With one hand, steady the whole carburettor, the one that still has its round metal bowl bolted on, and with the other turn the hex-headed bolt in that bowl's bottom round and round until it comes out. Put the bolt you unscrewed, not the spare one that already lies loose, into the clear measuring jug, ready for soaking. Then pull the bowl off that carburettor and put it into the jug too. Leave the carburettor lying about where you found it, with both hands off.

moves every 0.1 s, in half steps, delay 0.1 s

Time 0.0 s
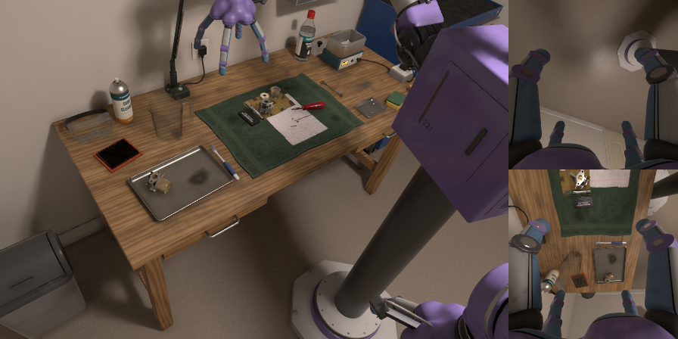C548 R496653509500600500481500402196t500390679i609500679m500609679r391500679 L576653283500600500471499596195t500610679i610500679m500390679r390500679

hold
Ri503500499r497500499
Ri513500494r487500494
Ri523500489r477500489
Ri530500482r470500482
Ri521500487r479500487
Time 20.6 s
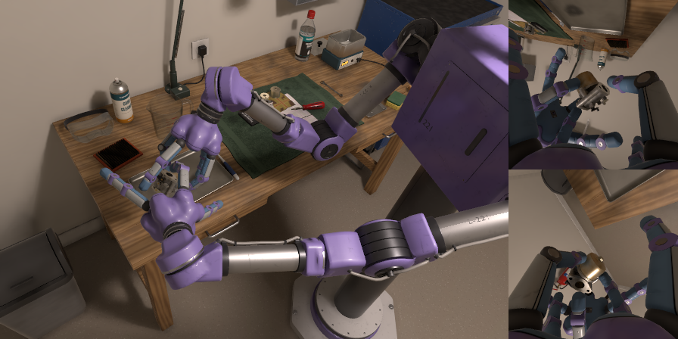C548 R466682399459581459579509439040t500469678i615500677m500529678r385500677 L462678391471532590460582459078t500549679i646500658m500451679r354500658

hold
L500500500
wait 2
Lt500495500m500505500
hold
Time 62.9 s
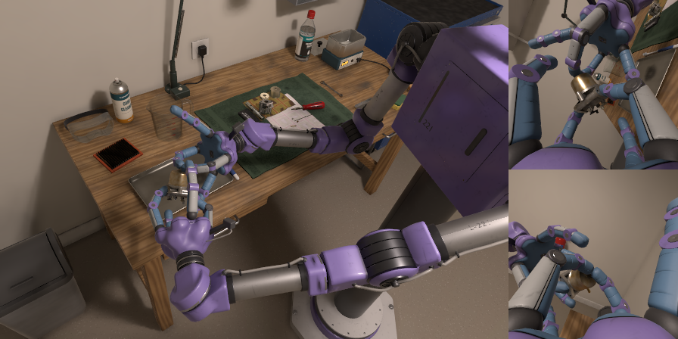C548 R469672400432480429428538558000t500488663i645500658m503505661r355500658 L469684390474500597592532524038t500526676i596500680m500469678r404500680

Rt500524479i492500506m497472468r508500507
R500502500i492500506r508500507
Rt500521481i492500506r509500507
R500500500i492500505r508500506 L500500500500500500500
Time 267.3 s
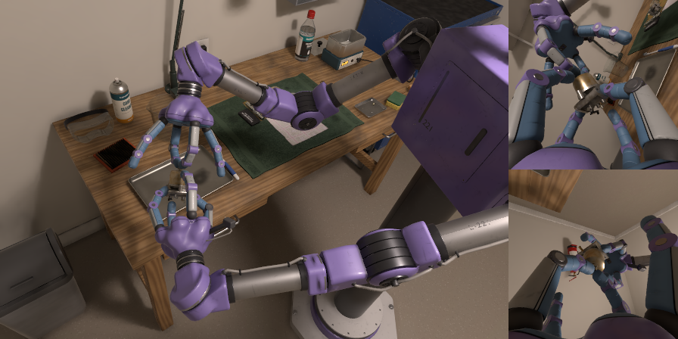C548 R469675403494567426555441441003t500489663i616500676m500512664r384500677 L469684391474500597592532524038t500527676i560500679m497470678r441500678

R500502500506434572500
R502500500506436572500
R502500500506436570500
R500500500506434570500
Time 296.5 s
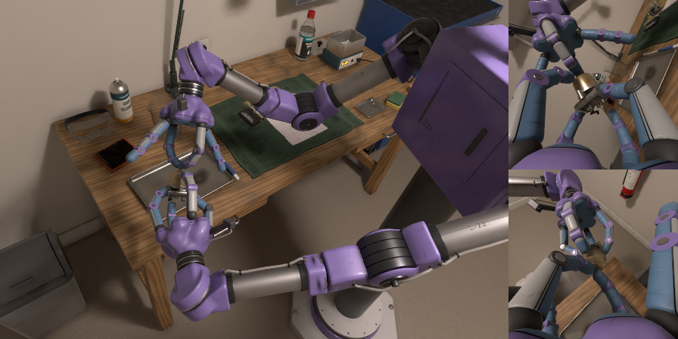C548 R470675403492567426429548551003t500490664i639500664m500512664r363500664 L469684391474500597592532524038t500527676i560500679m497470678r441500678

R500502498505448556500t500510492m500484488r503500502
R500502498506442562500
R500500498507438568500t500511491i498500501m500483486r502500501
R502500498508436570500i497500502m500482486r502500501
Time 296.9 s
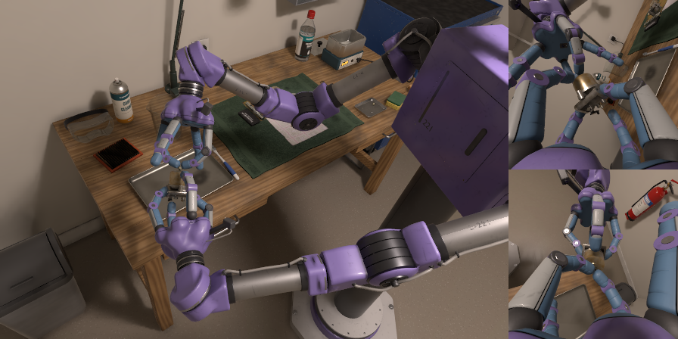C548 R470675403492567426402509519003t500490664i639500664m500512664r367500667 L469684391474500597592532524038t500527676i560500679m497469678r441500678

R502500498508434570500t500512490i496500503m500481485
R500502498506434570500i495500504r501500501
R500502498506434572500t500513489m500480484r501500501
R502502500508434572500
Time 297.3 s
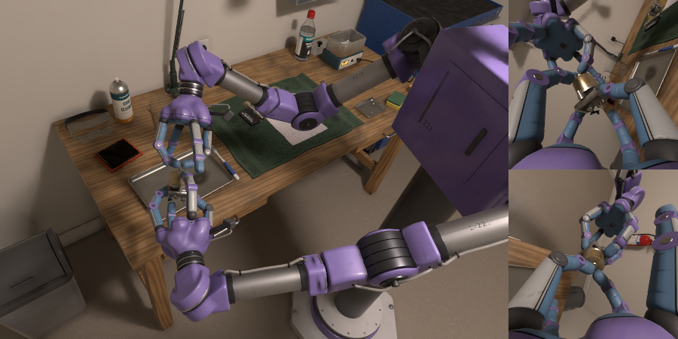C548 R470675403493567426413459472003t500490664i634500668m500512664r368500668 L469684390474500597592532524038t500527676i560500679m497470678r441500678

R502500498508436570500t500514488i500500499m500479482r502500502
R500500498506436570500i501500499m500478482r502500501
R500500498506434572500t500515487i499500500m500477481r503500501
R502502498508434572500i496500502m500477480r502500501
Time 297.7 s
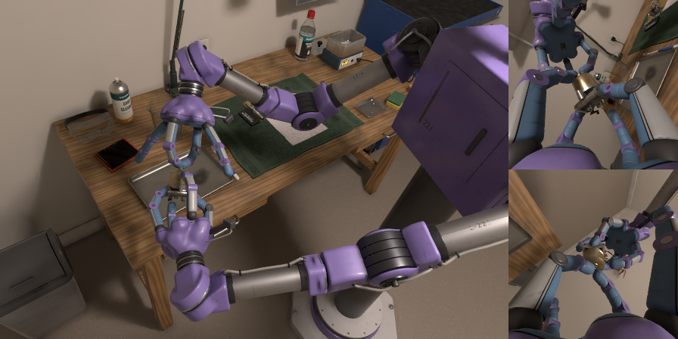C548 R470675403492567426466429439003t500490664i632500668m500512664r371500670 L469684391474500597592532524038t500527676i560500679m498470678r441500678

R502502498508434572500t500516486i495500503m500476479r501500501
R502502498506436570500
R500500498506436570500t500517485i498500502m500475478r502500501
R500500498508434572500i498500501m500474477r502500501
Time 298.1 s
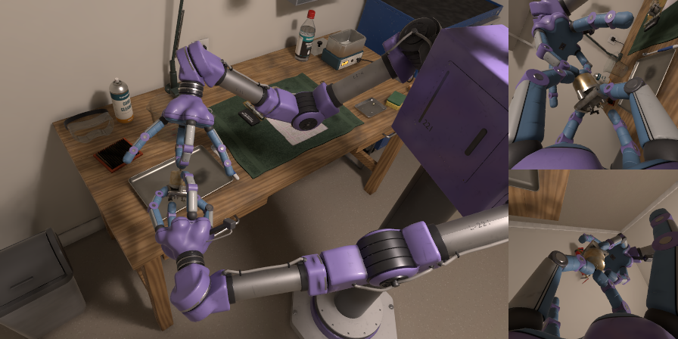C548 R470675403493567426536433435003t500490664i628500671m500512664r372500671 L469684391475500597592532524038t500527676i560500679m498470678r441500678

R502500498508434572500
R502502498506436572500t500518484i498500501m500473476r502500501
R502502498506436570500t500519483i498500501m500472475
R502502498508434570500
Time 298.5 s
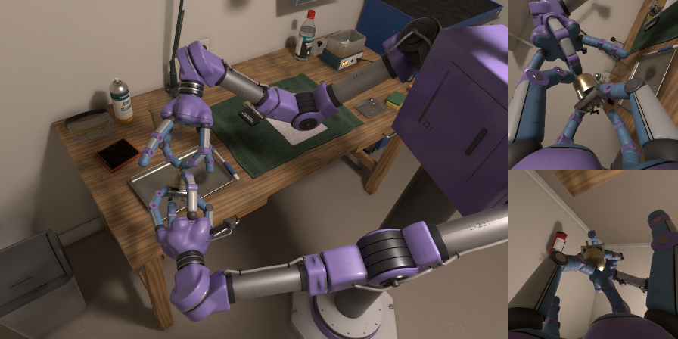C548 R470675403492567426588470463003t500490664i625500672m500512664r374500672 L469684391475500597592532524038t500527676i560500679m498470678r441500678

R500502498508434572500t500519482i498500501m500471473r502500501
R500502500506434572500
R502500500506436570500t500520481i498500501m500470472r502500501
R502498502506436570500i498500501m500470471r502500501
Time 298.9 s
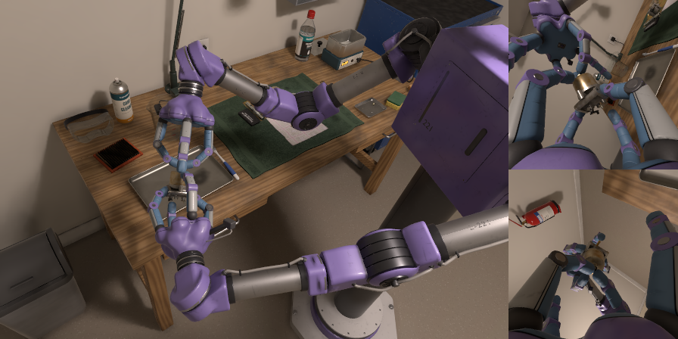C548 R470674403493567426597521510002t500490664i624500673m500512664r376500673 L469684391475500597592532524038t500527676i560500679m498470678r441500678

R500498502506434572500t500521480i498500501m500469470r502500502
R501498504508436570500
R501496504506446560500t500522479i498500501m499468468r503500501
R501496504505456548500
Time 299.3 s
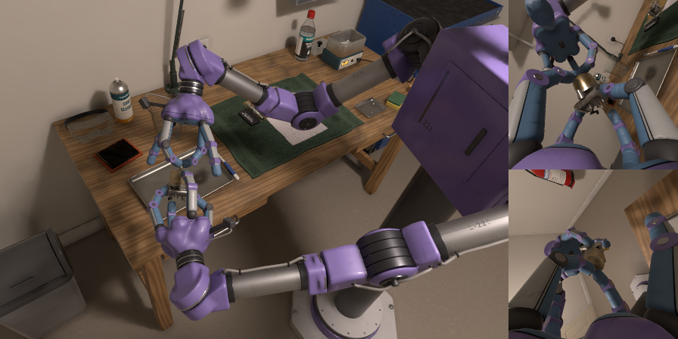C548 R470674403493567427560562551002t500490664i622500674m500512664r378500674 L469684391475500597592532524038t500527676i560500679m498470678r441500678

R501498504502474528500t500523477i497500501m499467466r502500501
hold
R500500500i498500501m500466465r502500501
Rt500524476i499500501m500465464
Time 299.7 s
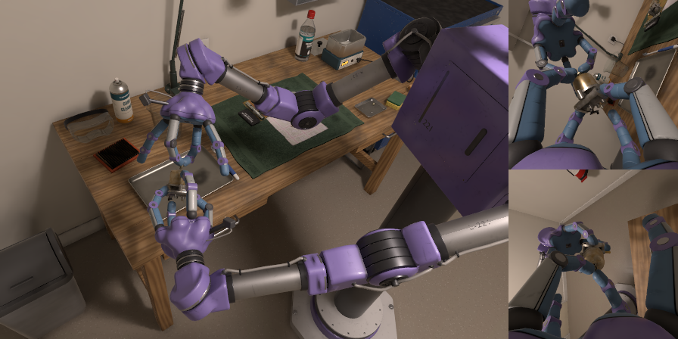C548 R470674404493567426539570560002t500490664i619500675m500512664r381500676 L469684391474500597592532524038t500527676i560500679m498470678r441500678

hold
Rt500525475i498500501m499465462r502500501
hold
R500498502t500522478i497500501m499468467r502500501
R502492508t500519482m499472473
R502482520t500517485m499475478
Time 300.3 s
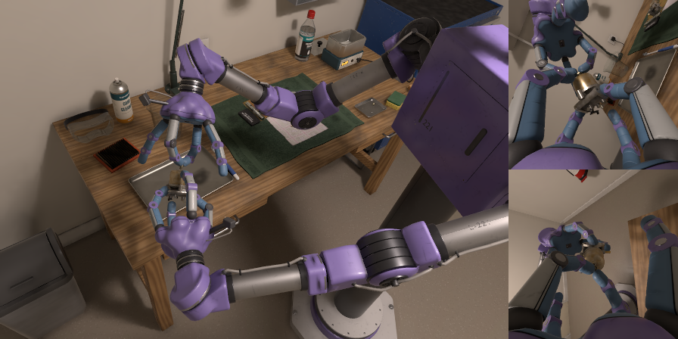C548 R470673404493567426540570560002t500490664i616500677m500512665r384500677 L469684391474500597592532524038t500527676i560500679m498470678r441500678

R502470536t500515486m499477480
R499462560503506493500t500514487m499478482
R493462588509516484500t500514488m499480483
R483476606514526472500t500513489m499480484
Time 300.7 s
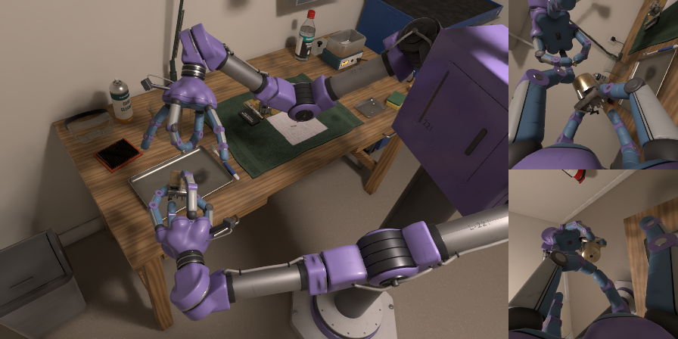C548 R470667414492569428544567559002t500490664i615500677m500512665r384500677 L469684391474500597592532524038t500527676i560500679m498470678r441500678

R474502612518536463500m499481484
R468522610524544460500m499482485
R463532609526550459500t500512489
R463532609526554461500
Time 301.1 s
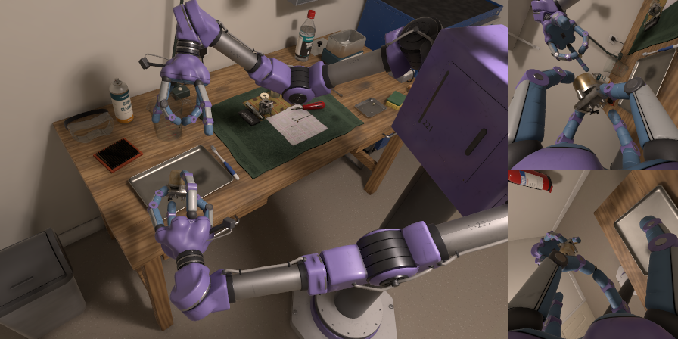C548 R465668438493580440575544550002t500490664i615500677m500512665r384500677 L469684391474500597592532524038t500527676i560500679m498470678r441500678

R463534609526556463500
R465534606527556467500t500512490
R465534606528558469500m499482486
R463534609529560473500
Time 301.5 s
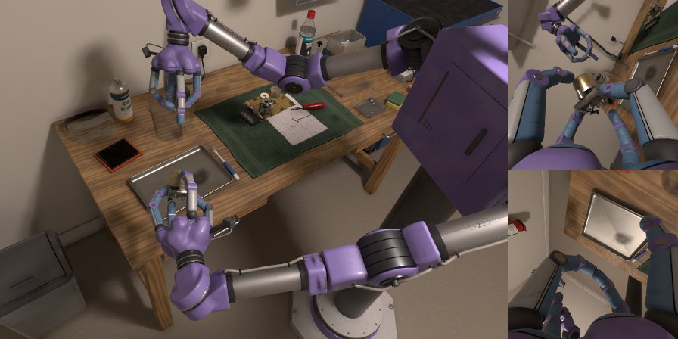C548 R457676462495591458597514519002t500490664i615500677m500512665r384500677 L469684391474500597592532524038t500527676i560500679m498470678r441500678

R463534609528560477500
R465536606529562481500
R465536608529564483500
R466532602530560487500
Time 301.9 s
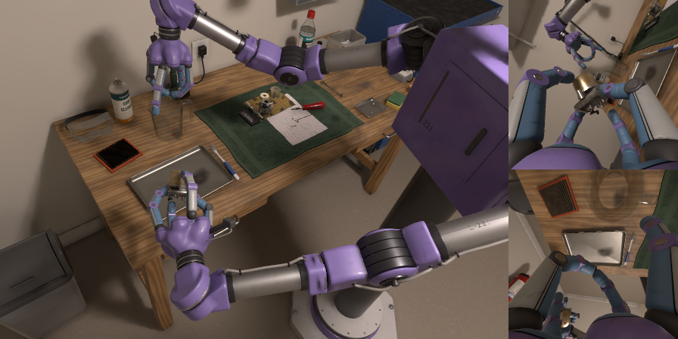C548 R450683486498597477597497475002t500490664i615500677m500512665r384500677 L469684391474500597592532524038t500527676i560500679m498470678r441500678

R469528589527552492500
R475524571521544495500
R480518556518534498500
R485514540515524501500
